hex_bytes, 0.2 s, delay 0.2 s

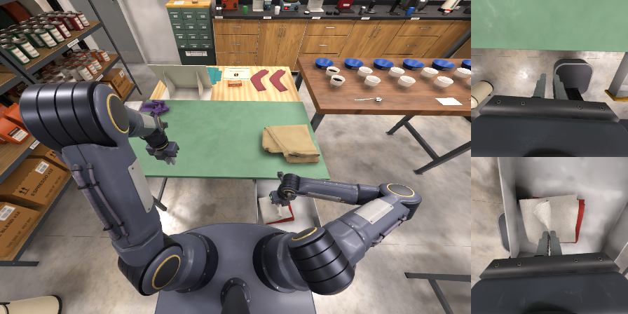R 219 799 272, -1 100 1, 98 0 19, 4. L -295 599 392, 0 100 0, 100 0 -9, 14. Base. Head 0 55. Camera 1589, 0 82 57, 100 0 0

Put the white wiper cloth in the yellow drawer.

7F7883892800800800FFF800800800800800800E01800800800800800
